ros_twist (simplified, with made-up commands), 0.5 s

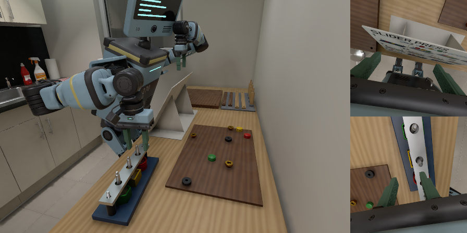R 309 -559 157, 1 1 -100, -100 -9 -1, 45. L 288 76 313, 0 0 -100, 0 -100 0, 110. Base. Camera 583 -1018 478, -28 88 -39, 96 29 -3

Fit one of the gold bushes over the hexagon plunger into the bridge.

right_twist: {linear: {x: 0.204, y: 0.111, z: -0.024}, angular: {x: -0.01, y: -0.01, z: -0.02}}
right_gripper: {position: 0.045}
left_twist: {linear: {x: 0.000, y: 0.000, z: 0.000}, angular: {x: 0.00, y: 0.00, z: 0.00}}
left_gripper: {position: 0.110}
cmd_vel: {linear: {x: 0.000, y: 0.000}, angular: {z: 0.000}}
